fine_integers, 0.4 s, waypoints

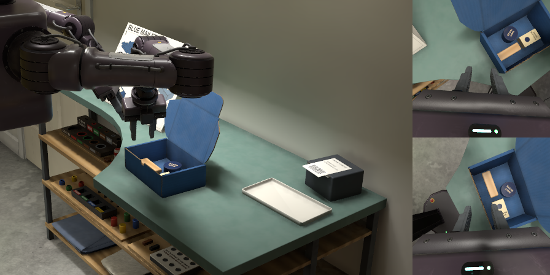R 413 -13 156, 13 33 -93, 96 -29 3, 39. L 455 173 146, 40 -28 -87, -58 -82 0, 36. Base. Camera -408 -1536 901, 51 76 -40, 83 -55 3
41322,-1283,15633,-23298,-17452,-4527,3908,45491,17281,14641,27609,-8808,7215,3636,0,0,0

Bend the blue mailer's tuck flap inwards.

46793,-15992,21519,-23668,-12044,-8875,3608,48455,17874,19291,26318,-11699,5814,3636,-15,-17,5
